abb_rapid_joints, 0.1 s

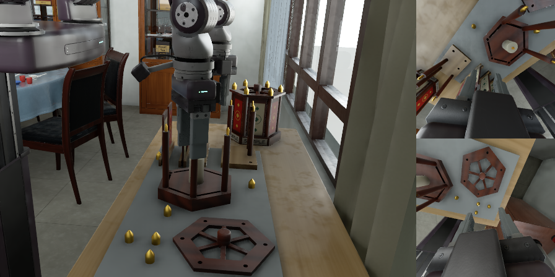R joints 14 41 13 106 1 19 -41, 431 -282 234, 1 0 -100, 44 -90 0, 58. L joints -16 35 32 85 1 29 -41, 454 75 232, -1 -1 -100, -82 -57 1, 40. Torso joints 952. Base. Camera 497 -927 471, -5 94 -32, 100 7 4
T_ROB_R: MoveAbsJ [14.1,41.1,12.7,106.1,0.5,19.5,-40.5], vmax, fine, tool0;
T_ROB_R: g_MoveTo 57.8;
T_ROB_L: MoveAbsJ [-15.7,34.6,31.8,85.0,1.5,28.8,-40.9], vmax, fine, tool0;
T_ROB_L: g_MoveTo 39.8;
Set_torso [952.3];
Set_base [0.0,0.0,0.0];

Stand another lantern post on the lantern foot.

T_ROB_R: MoveAbsJ [14.1,41.2,12.7,106.1,0.4,19.5,-40.4], vmax, fine, tool0;
T_ROB_L: MoveAbsJ [-9.0,38.6,29.9,80.4,1.0,31.2,-48.8], vmax, fine, tool0;
Set_base [0.0,0.1,0.0];
